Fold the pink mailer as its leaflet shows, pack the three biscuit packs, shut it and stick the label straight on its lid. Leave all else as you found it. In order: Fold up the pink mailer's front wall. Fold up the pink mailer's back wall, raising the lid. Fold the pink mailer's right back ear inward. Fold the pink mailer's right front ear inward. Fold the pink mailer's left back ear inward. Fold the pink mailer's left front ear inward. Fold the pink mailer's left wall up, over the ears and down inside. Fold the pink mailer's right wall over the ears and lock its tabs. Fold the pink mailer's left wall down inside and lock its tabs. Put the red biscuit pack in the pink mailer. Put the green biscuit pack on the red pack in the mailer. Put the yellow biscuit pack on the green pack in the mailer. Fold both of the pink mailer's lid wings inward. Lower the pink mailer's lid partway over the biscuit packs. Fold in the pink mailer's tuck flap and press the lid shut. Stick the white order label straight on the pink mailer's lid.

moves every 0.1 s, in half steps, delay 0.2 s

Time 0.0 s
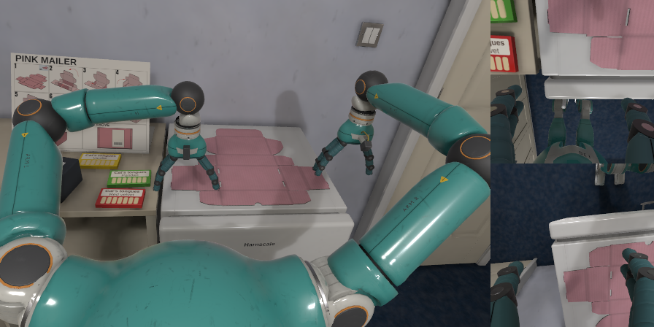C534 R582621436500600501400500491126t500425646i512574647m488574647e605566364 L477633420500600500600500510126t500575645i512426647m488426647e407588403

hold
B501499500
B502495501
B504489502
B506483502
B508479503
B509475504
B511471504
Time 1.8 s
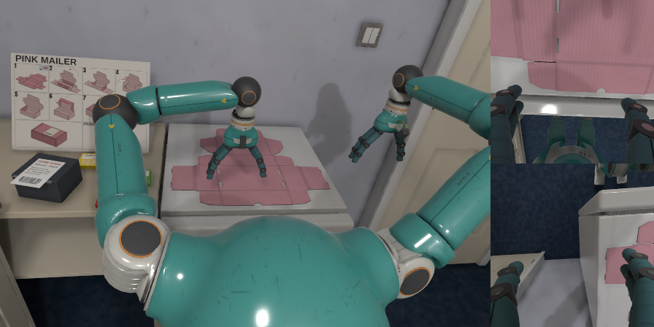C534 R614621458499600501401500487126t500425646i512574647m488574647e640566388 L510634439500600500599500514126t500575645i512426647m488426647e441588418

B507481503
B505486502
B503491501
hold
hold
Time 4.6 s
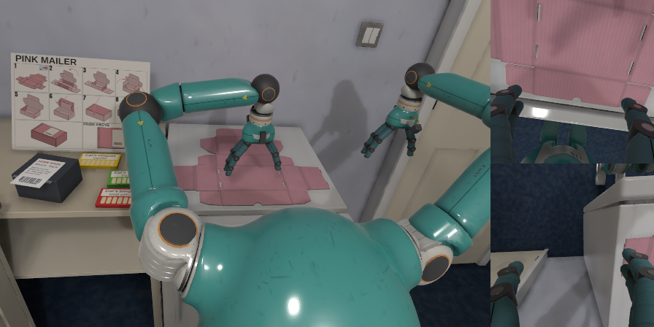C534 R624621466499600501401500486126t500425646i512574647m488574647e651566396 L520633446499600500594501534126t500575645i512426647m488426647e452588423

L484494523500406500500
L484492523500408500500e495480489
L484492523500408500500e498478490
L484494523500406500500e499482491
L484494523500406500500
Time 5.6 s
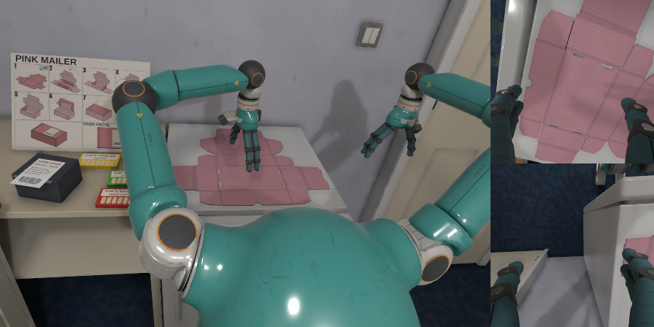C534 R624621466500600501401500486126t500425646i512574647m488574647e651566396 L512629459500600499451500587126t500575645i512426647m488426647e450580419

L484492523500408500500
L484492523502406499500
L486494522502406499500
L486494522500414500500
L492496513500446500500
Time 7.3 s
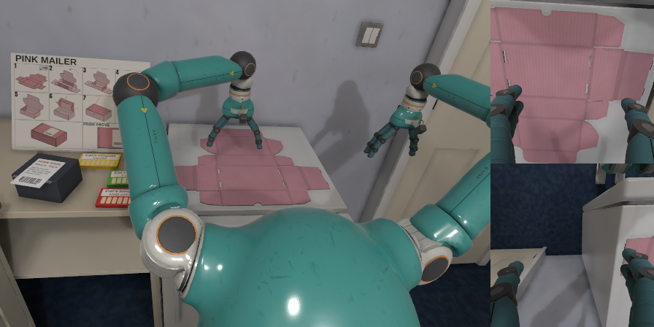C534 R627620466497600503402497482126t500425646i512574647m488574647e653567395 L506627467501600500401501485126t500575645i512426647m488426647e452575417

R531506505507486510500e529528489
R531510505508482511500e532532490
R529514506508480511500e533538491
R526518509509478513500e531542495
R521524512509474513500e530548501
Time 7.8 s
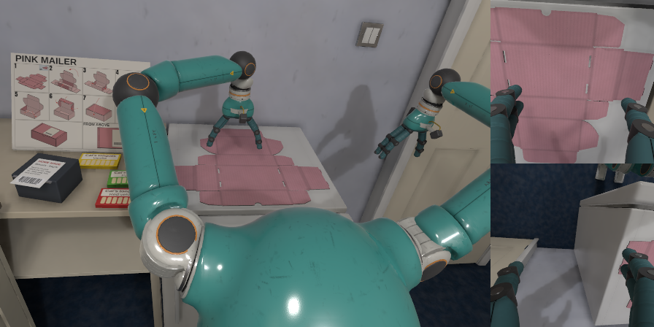C534 R635622468486599508406490469126t500425646i512574647m488574647e661574392 L506627467501600500401501485126t500575645i512426647m488426647e452575417

R513528518512470514500e529552506
R504532519512466514500e525554514
R492536523512464514500e519556521
R481538528514460512500
R469538532515456511500e506554537
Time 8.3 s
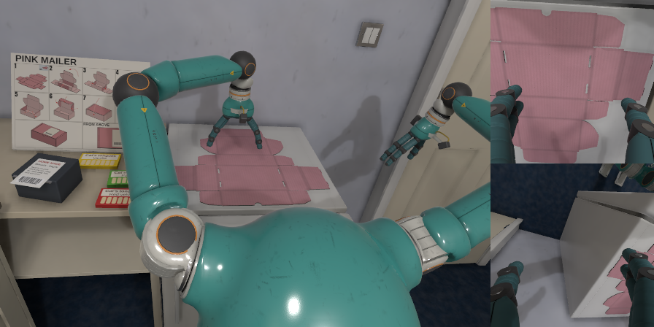C534 R638629472471595512420483443126t500425646i512574647m488574647e669587393 L506627467501600500401501485126t500575645i512426647m488426647e452575417

R456536535516454508500e499552544
R440532537517450507500e491548553
R430530537517448507500e483542559
R422522538519446506500e475530559
R412514538521444502500e468522562
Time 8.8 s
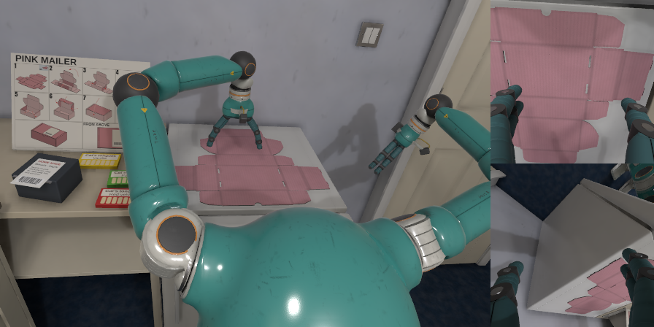C534 R626639481458590509453487413126t500425646i512574647m488574647e670602404 L506627467500600500401500485126t500575645i512426647m488426647e452575417

R407508534522444499500e462516561
R403502529523444498500e456508563
R401494526524444496500e453498558 Le500500500
R403490522524446493500e447490557
R405486518524448493500e445484551
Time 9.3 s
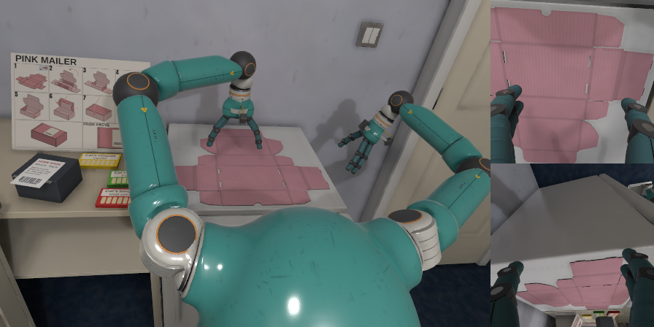C534 R601641490454589503504506400126t500425646i512574647m488574647e660608421 L506627467500600500401500485126t500575645i512426647m488426647e452574417

R410482514523448491500e445474544
R418484511524450488500e442472543
R423486512522454487500e444468535
R432490514521456485500e441472534
R440494515520458483500e444472527
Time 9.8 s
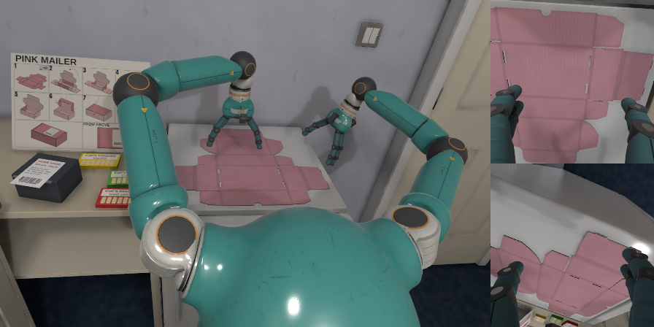C534 R577637494462592502552523418126t500425646i512574647m488574647e645602434 L506627467500600500401500485126t500575645i512426647m488426647e452575417

R450498516517462483500e446472524
R460498516516468484500e451470517
R469498515514474485500e458472513
R476500512512478486500e467480509
R482498510509484489500e473486507
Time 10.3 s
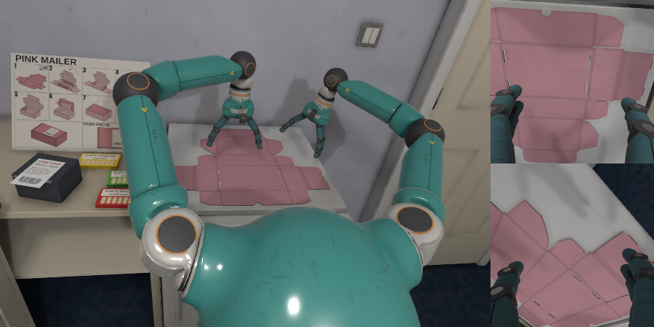C534 R563636498475597506580524445126t500425646i512574647m488574647e630594441 L506627467500600500401500485126t500575645i512426647m488426647e452574417

R487500506504490492500e481492504
R492498503502494496500
R498500501
hold
hold
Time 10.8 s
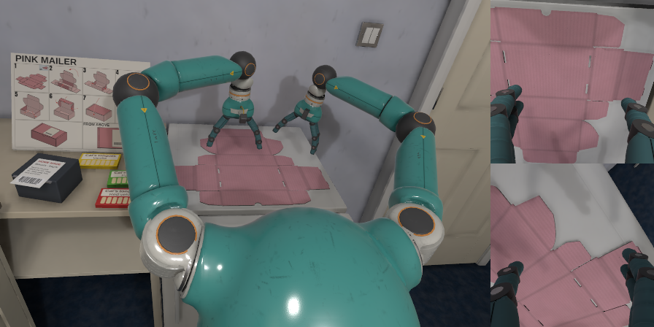C534 R560636500482598509588520456126t500425646i512574647m488574647e623591443 L506627467500600500401500485126t500575645i512426647m488426647e452575417

hold
R500508500t500505500i500495500m500495500 L495548506
R500516503t500512500i500488500m500488500 L490596510
R499520506t500511500i500489500m500489500 L488614514
R499520506t500510499i500490499m500490499 L489600512
R500518503t500507499i500489499m500490499 L493578507500502500500e496530512
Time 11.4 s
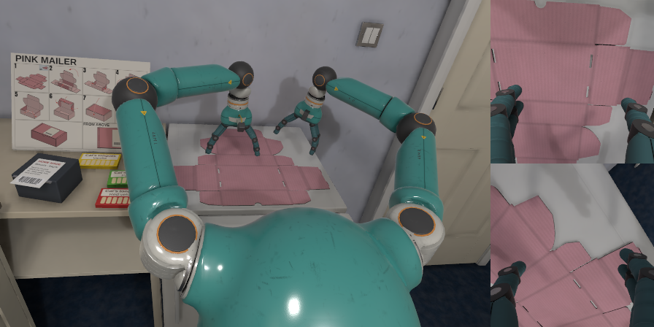C534 R560638500481598509587521456120t500431646i512568647m488568647e623592443 L505637468500600500401500485126t500575645i512426647m488426647e450579418

R500518503t500506500i500489500m500489500 L493556505e497518507
R500518503t500506500i500488500m500488500 L498530504
R500520503t500506500i500487496m500487497
R499520506t500507500i500488493m500488493
R499520506t500508500i500487485m500487486
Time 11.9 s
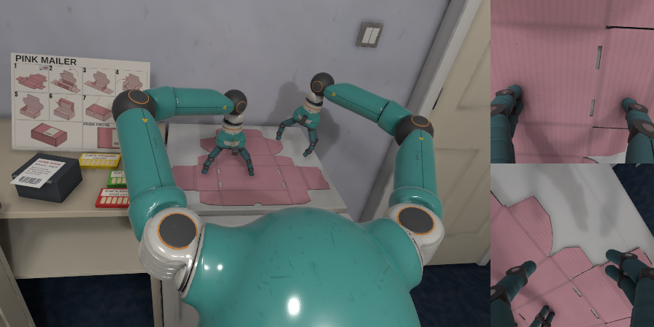C534 R560643501481598509587521456090t500443646i512550647m488551647e623594444 L504655470500600500401500486126t500576645i512426646m488426646e449586421

R499520506500502500500t500509498i500490488m500490487
R499518506t500509494i500496493m500496493 Lt500498501
R499518506t500510490i500498497m500498496
R498516504t500511487m500499499
R498516504t500509494
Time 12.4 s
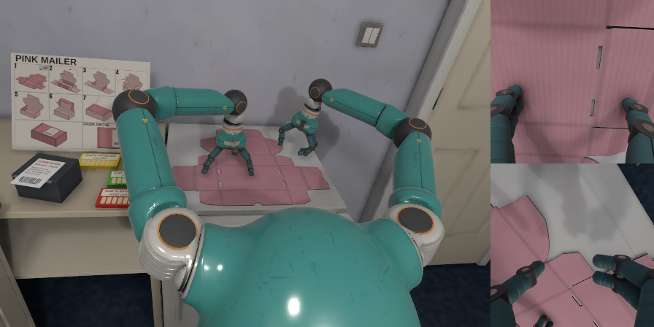C534 R560648503482598509587521455059t500456643i512532632m488532632e623596445 L504655470500600500401500486126t500576645i512426646m488426647e449586421

R501516504t500506501i500495498m500495498
R501516504t500498502i500501500m500500499 Lt500498501
R501514504t500500496i500501500m500501500
R498512504t500502497i500499500m500499500 Lt500497501
R498512504t500499498i500501501m500501501
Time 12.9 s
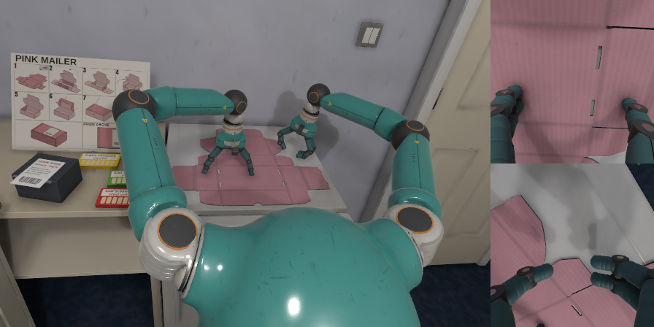C534 R560652503482598509587521455044t500468635i512529630m488529630e623598445 L504655470500600500401500486126t500576645i512426646m488426646e449586421

R500512503t500500498
R501510504
R501510504i500501500
R500510503
R500510503 Li500501501
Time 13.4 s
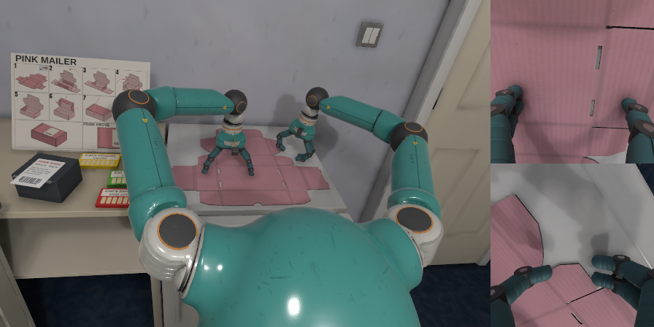C534 R559655504482598509587521455046t500468630i512531631m488530631e623600446 L504655470500600500401500486126t500576645i512426646m488426646e449586421

R500508503 Lt500497502
R500508503
R500506503
R500508503 L498510501i500501500
R500510503m500501500 Lm500501501
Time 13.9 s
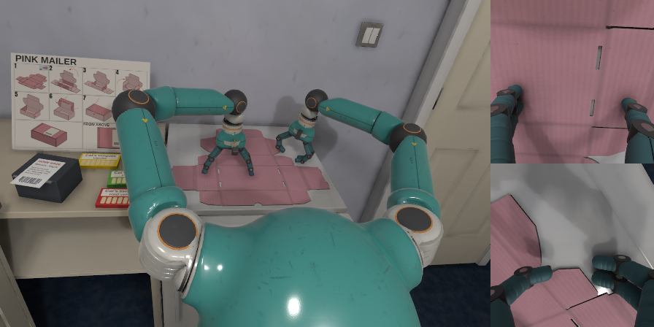C534 R559657504482598509587521455046t500468630i512531631m488531631e622601446 L504655470500600500401500486126t500576646i512426647m488426646e449586421

Lt500497501
hold
Lm500501500
Rm500502501 Lt500497501
hold
R500506503i500501502m500502502 L498512501
R497504502
R487502502 L498512501t500496501
R477504499i500501501
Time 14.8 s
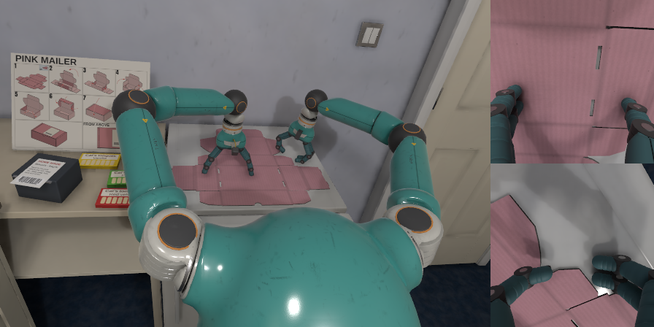C534 R559657504482598509587520455046t500468630i512531630m488531630e622601446 L504655470500600500401500486126t500575645i512426646m488426646e449586421

R480506499
R490504500500500500500
R492496499502500489500
R489486498504500478500m500498501 L498512501
R486478500505500472500i500499500m500497500
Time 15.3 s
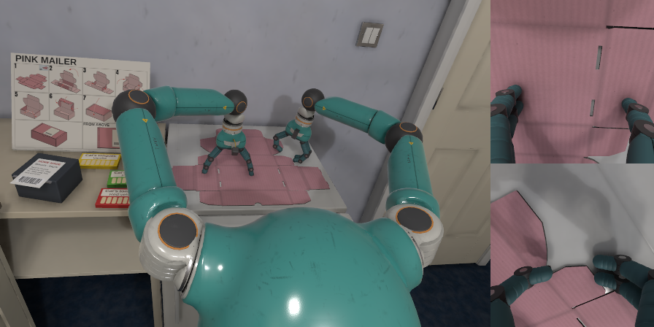C534 R557657505483598509587519455048t500468630i512532631m488534631e620601447 L504655470500600500401500486126t500576645i512426646m488426646e449586421

R484476499505500469500i500499499m500495499
R482476498505500465500m500494498
R479478498504502463500m500493497
R473478497505502462500m500492497 Lt500495503
R472478498505500462500 Li500502501
